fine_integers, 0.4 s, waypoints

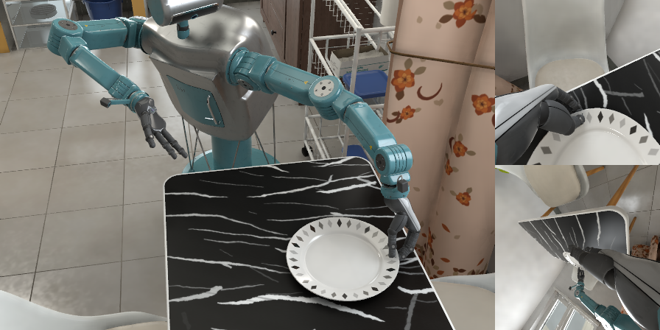R 549 228 942, 20 84 51, 0 52 -85, 47, tips 69 88 86, 34 143 97, 6 157 98. L 472 848 763, 73 -7 -68, 47 -67 57, 0, tips 18 -52 120, 23 -65 125, 5 -61 123. Camera 1379 1113 1752, -62 -47 -63, -59 81 -2
54851,22764,94187,-10187,1863,-1028,4750,6859,8767,8645,3388,14343,9666,570,15691,9784,47199,84838,76318,23672,10083,9954,0,1848,-5210,11992,2339,-6466,12500,509,-6090,12332

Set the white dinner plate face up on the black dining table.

54822,22785,94226,-10186,1860,-1034,4772,6912,8828,8578,3421,14575,9271,579,15734,9804,46854,85046,76002,23675,10197,10079,0,1846,-7201,10806,2051,-4174,11560,507,-5483,12032
